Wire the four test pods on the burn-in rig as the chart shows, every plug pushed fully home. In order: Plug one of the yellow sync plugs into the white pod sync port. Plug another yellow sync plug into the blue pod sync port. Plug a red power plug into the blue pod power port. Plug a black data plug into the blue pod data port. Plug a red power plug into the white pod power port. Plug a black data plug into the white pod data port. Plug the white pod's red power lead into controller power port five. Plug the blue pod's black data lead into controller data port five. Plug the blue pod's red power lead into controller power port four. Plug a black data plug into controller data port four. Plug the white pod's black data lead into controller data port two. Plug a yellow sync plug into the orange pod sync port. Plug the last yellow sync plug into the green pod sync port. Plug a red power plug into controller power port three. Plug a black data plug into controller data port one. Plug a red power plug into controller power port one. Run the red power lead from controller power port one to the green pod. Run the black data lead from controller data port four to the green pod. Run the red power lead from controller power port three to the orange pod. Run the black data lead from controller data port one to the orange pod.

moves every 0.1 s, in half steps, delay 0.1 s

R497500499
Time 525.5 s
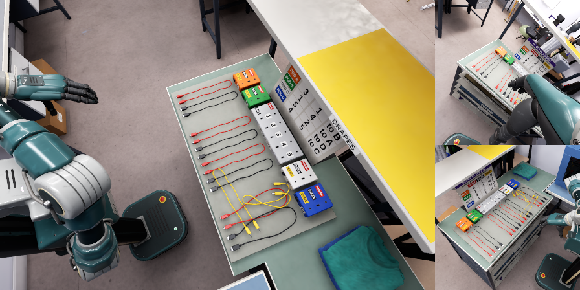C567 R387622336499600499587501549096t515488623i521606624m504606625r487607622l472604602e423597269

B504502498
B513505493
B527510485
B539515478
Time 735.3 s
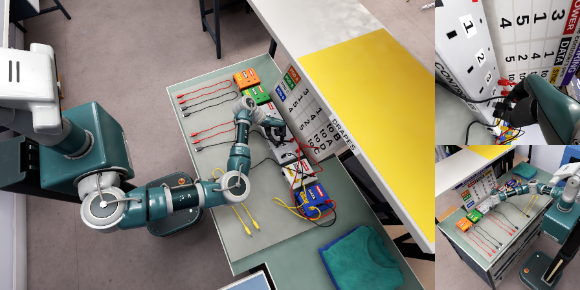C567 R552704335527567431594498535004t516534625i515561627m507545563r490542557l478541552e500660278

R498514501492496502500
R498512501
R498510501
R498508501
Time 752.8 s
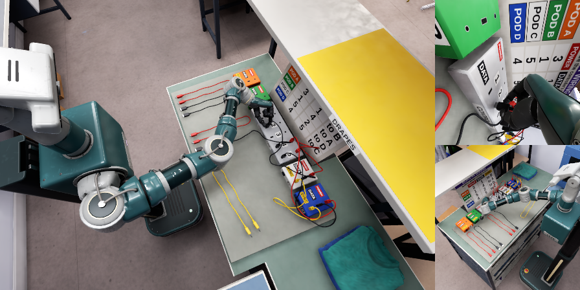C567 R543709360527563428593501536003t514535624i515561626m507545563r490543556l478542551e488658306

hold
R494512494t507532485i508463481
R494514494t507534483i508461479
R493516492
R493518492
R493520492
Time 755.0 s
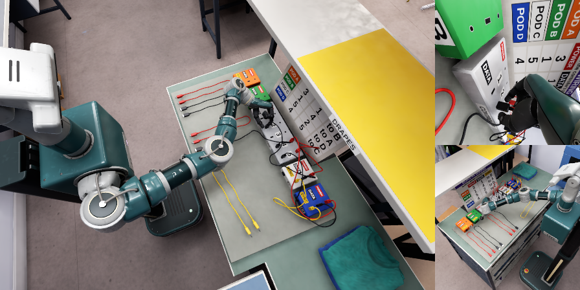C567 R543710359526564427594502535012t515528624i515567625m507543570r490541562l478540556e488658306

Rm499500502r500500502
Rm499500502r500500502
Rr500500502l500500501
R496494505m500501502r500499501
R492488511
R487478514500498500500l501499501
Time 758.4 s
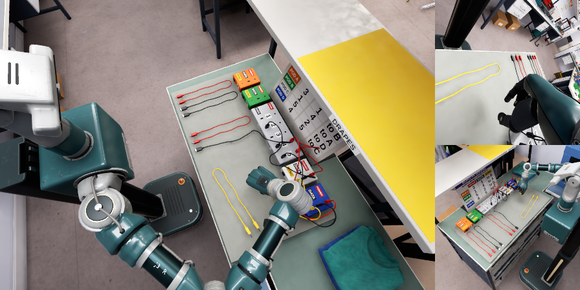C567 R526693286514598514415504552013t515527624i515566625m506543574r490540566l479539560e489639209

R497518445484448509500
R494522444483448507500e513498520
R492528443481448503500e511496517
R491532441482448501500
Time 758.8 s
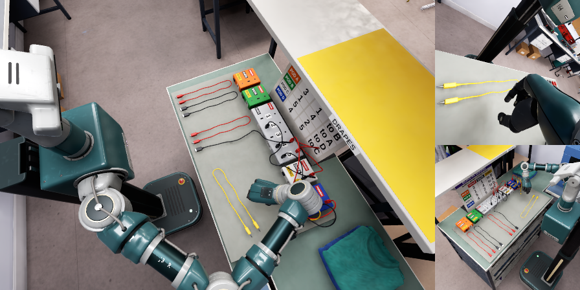C567 R525697274503600508402502518013t515527624i515566625m506543574r490540566l479539560e492639214

R489536442481448499500
R488534445483450498500
R488530449484456500500e499498498
R490524460487466500500e498490496
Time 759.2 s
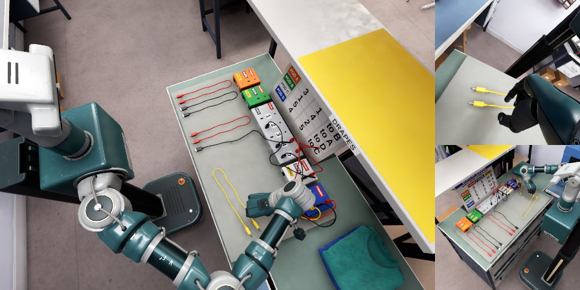C567 R524704262502600497402502481013t515527624i515566625m506543574r490540566l479539560e492640214

R493516474490476499500e503486501
R494508489495486498500
hold
R497498499
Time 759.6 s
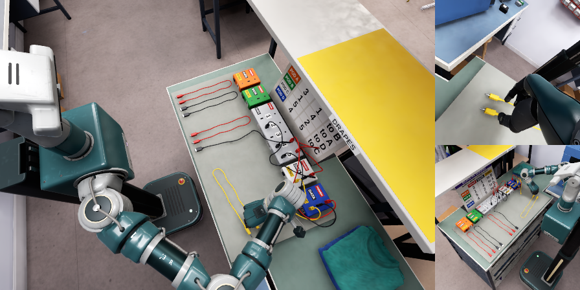C567 R523708255504599491407500462013t515527624i515566625m506543574r490540566l479539560e492638214

hold
hold
R498504501
R500512500
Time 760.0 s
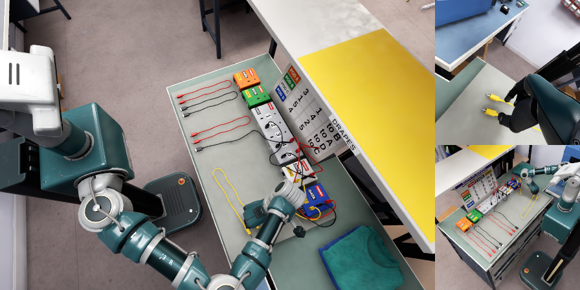C567 R523708255504599491407500462013t515527624i515566625m506543574r490540566l479539560e492638214

R503526496
R508538493
R508542493
R506540494
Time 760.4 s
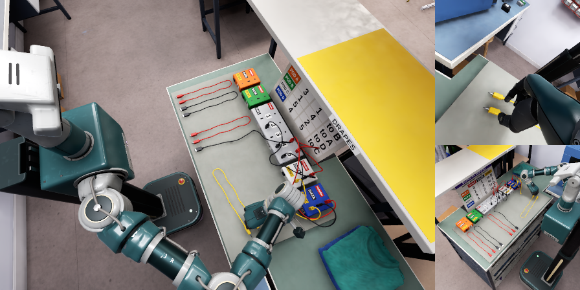C567 R524713254504599490407500462013t515527624i515566625m506543574r490540566l479539560e493640215

R501532497
R499524498
R497514499
R498510501
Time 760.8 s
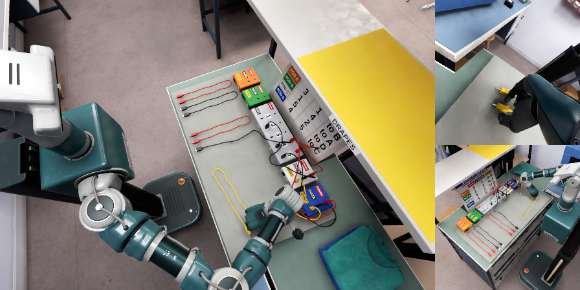C567 R525720253504599490407500462013t515527624i515566625m506543574r490540566l479539560e493643216

R498506501
hold
hold
Rt500501500
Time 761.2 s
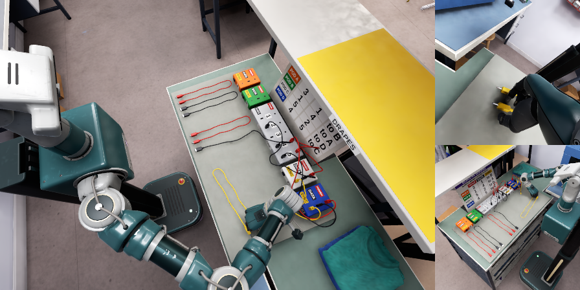C567 R525721253504599490407500462013t515527624i515566625m506543574r490540566l479539560e493643217

Rt500505500i500496500
hold
Rt500505500
Rt500504500i501495500
Rt500504500i501494500
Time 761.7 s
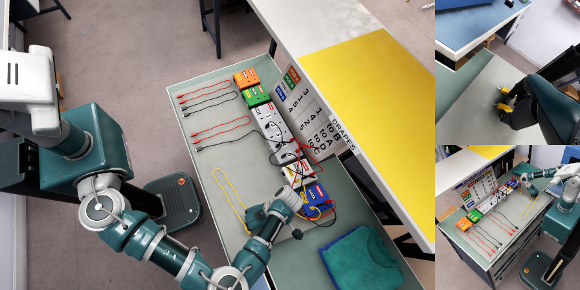C567 R524721253503599490407499462007t515532624i515565626m506543574r490540566l479539560e493643217

Rt500504500
Rt500504500i501492499
Rt500504500i501491499
Rt500504500i501491499
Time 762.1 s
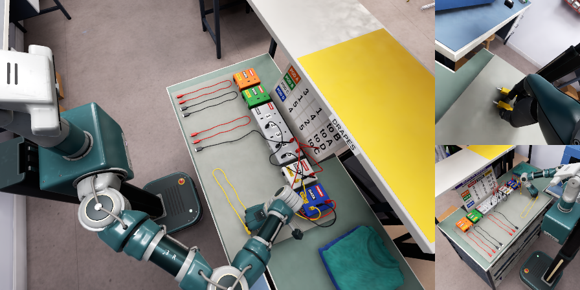C567 R524721253503599490407499462002t515537624i515564627m506543574r490540566l479539560e493643217

Rt500504500i501490499
R501506502t500503499i501490498
Rt501509497i503485495m500500498r500500498l500500498
Rt502514494i504479492m500500497r500500497
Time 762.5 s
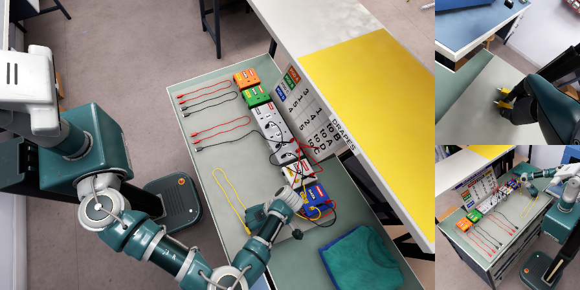C567 R524721253503599490407499462000t515539625i515562628m506543574r490540566l479539560e494643217

Ri504478491m500500497r500500497l501500497
Rt501514495i503478492m500500497r500500497
Rm500500497r500500497l501501497
Rt501515495m500500497r500500497
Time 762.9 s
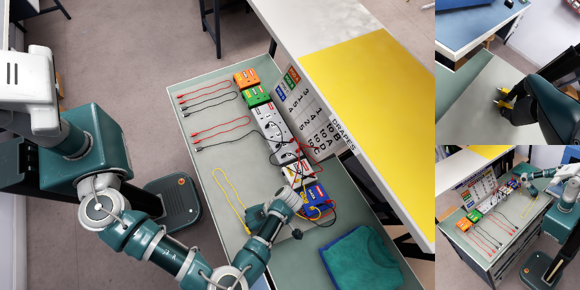C567 R524721253503599490407499462000t516540624i516561627m506544570r490540562l479539556e494643217

Rm500500497r500500497l500500498
Rm500500497r500500497l500500498
R499502503
R499496503502502499500m500500497r499501498l500501498
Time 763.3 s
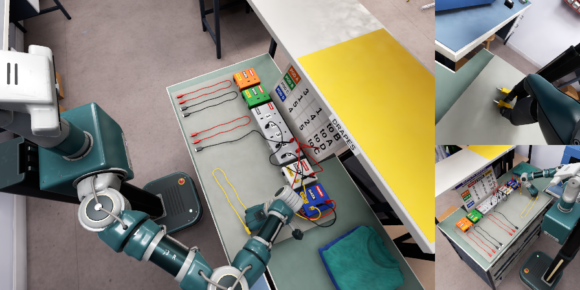C567 R524721253503599490407499462000t516540624i515561627m506544566r491540558l479540553e494643217

R495488503502510499500
R487480500501520497500
R478478498501532497500m500501498r500502499l500501499
R471482497500542500500
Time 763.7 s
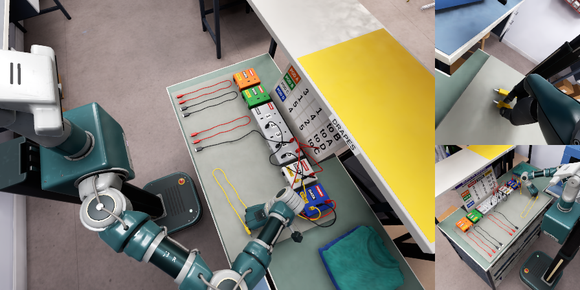C567 R523718253503599490404500471000t515539625i515560626m506544564r490541557l479541552e493643215

R470486498501548502500e479492470
R470486500501552502500e479490470
R470488503500552500500
R468494504500552500500
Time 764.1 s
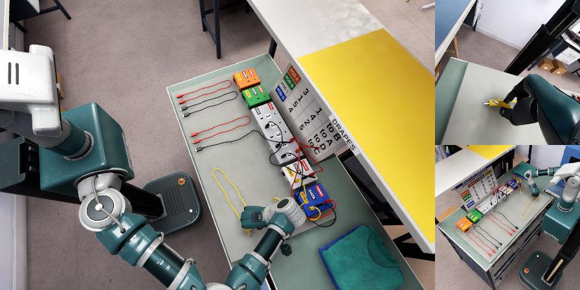C567 R518716252499599490400500506000t515539625i515560626m506545563r490542556l478541551e488641209

R467496507502552499500
R466498509503552501500
R466498512501552502500
R468500513501552502500
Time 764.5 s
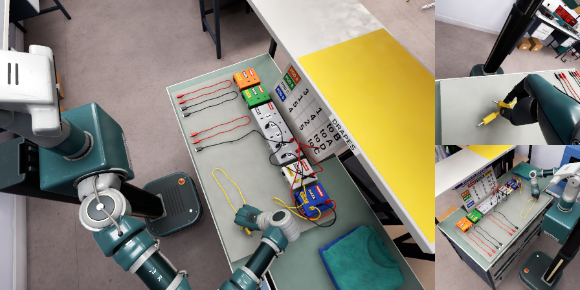C567 R511715254496599491409500542000t515539625i515560626m506545562r490542556l478541551e482640201

R469500515502552499500
R468500517502550499500
R468502520500550500500
R469502522500552500500
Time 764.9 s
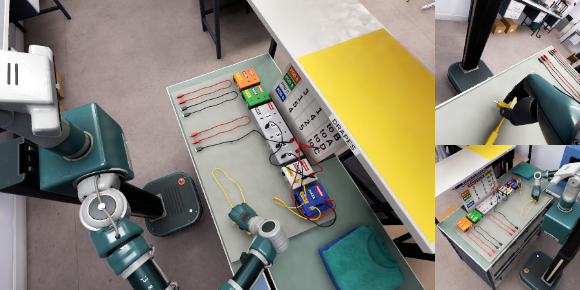C567 R505715257493599493431500572000t515539625i515560626m506545562r490542556l478541551e474639194

R470502523502552499500
R470504523503552501500
R470506525503552501500
R470510528500552500500
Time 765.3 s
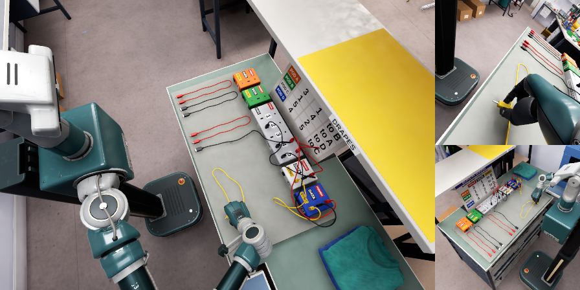C567 R499716262490599496462500592000t515539625i515560626m506545562r490542556l478541551e466637188

R472512531500550500500
R473516530500548500500
R479516525502540499500
R485516519502528499500
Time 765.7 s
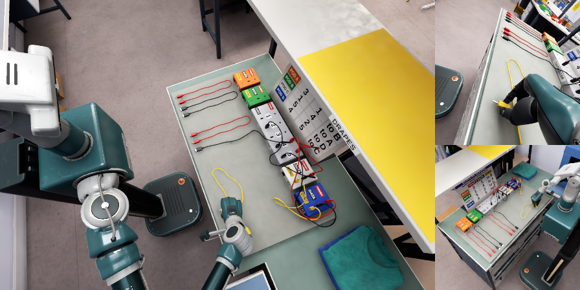C567 R494719267490599499496501600000t515539625i515560626m506545562r490542556l478541551e460635185

R492512511500514500500
R496508505t502515494i503483494r500501500
R496506502t501507498i501493498
R496506500500500500500t500501500i500501500r500499500
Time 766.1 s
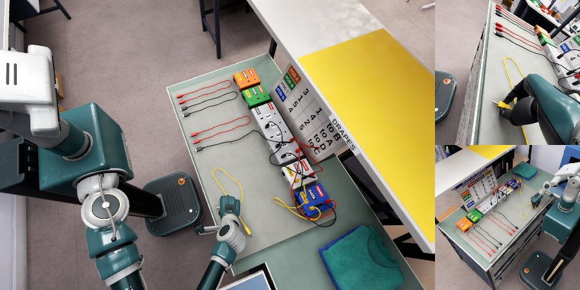C567 R493721269490599501506500600000t515537625i516559626m506545562r490543556l478541551e459635185

Rt500500499i500502500r500499500
R497506499t500499500i500503500
Rt500498500i499503500
Rt500496500i499505500
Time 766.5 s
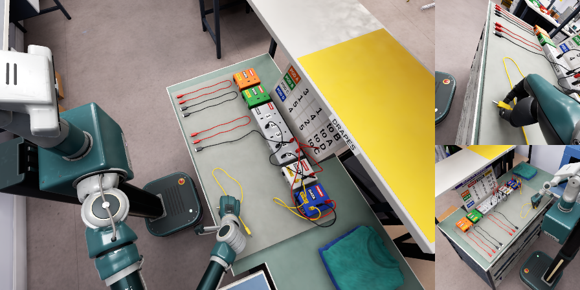C567 R493721269490599501506500600001t515537625i516560626m506545562r490542556l478541551e459635185

Rt500489500i499510500m500499505r500500503l500500503
Rt500487500i499510500r500499504l500499503
Rt500487500i499510500m500499508r500499507l501498506
Rt500489500
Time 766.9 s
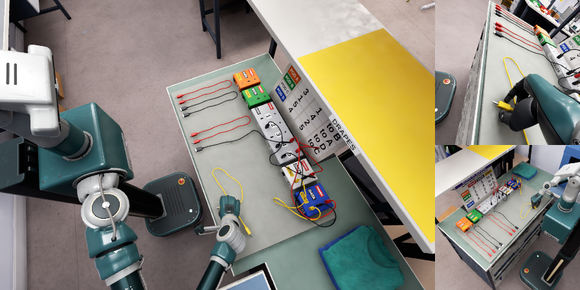C567 R493721269490599501506500600010t515530623i515566625m506544567r490541560l478541554e459635185

Ri500506500m500500505r500499504l501499504
Rt500499501i500501500m500500504r500500503l500500503
Rt500508500i501494500m500500501r500500501l500500501
Rt501514498i502487498m500500497r500500497l500500497
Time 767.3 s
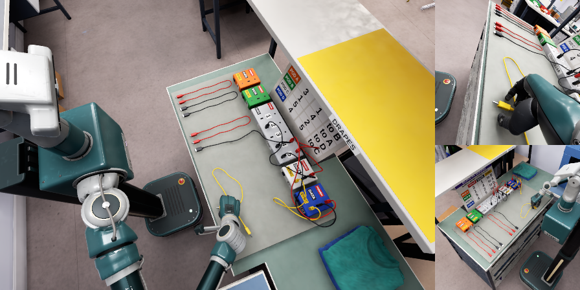C567 R493721269490599501506500600016t515525623i515570625m507543574r490540565l479539559e459635185

Rt501516497i502486497l501500497
Rt501515496i501490497m500500497r500500497l501500497
Rt500508498m500500497r500500497l501501498
Rt500499501i499503501m500500497l500500498
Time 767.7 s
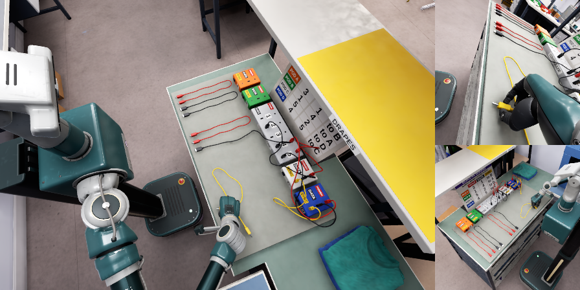C567 R492722269490599500506500600001t516535622i517559623m507543570r491540562l479539556e459635185

Rt500498501i499505501m500500497r500500497l500500498
Rt499497501i499505501m500501498r499501499l500501499
Ri499502501m500501500r499501500l500501500
Rt499494501i499502501m500500503r500501502l500500502
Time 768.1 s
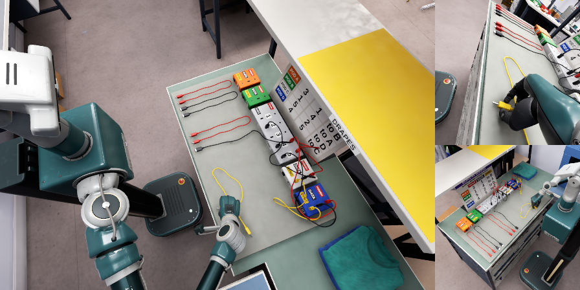C567 R492721269490599501506500600004t516534623i516563624m507544566r490541559l479540554e459635185

Rm500500504r500500503l500499503
R500504500499498503500m500500504r500500503l500499503
R500502500500498509500r500500503
R503502501499494519500m499500502l500500502
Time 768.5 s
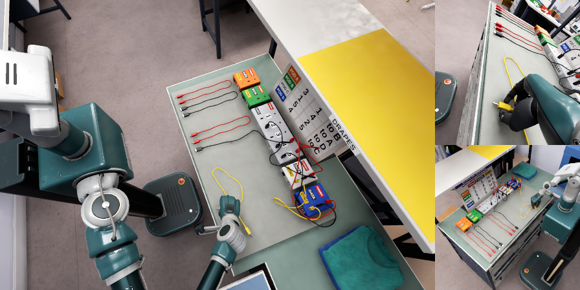C567 R492721269488599501505500600006t515533623i515563624m507544571r490541563l478539557e460635185

R505502502499492528500
R506502503499490535500e543514524
R506502503500490537500
R506502503498490538500
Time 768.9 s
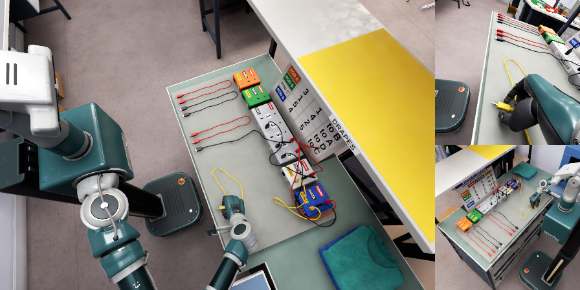C567 R493721270468595499501501600007t516531623i515563625m506544572r490541564l478539558e465638188

R505504502498490538500
R505506502500490537500
R504506503500490537500m500500501
R502506504499492532500
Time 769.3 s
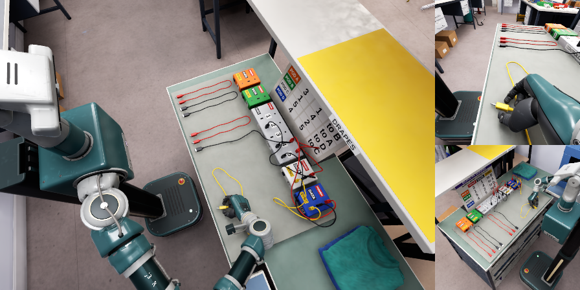C567 R494721270445583496494501600009t516530624i515563624m506544572r490541564l478539558e474642195

R501506502499494523500
R498504501500496513500t499501501
Rt499506500i500498500
Rt499511497i501493498m500500498r500500498l501500498
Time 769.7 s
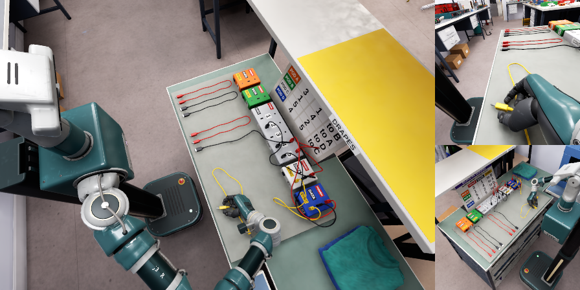C567 R495722270433574494491500600009t517530624i515563625m506543573r490541564l478539558e480646201

Rt500516495i502487496m500500497r500500497
Rm500500497l501501498
Rm500500497r500500497l501500498
Rm500500497l500500498
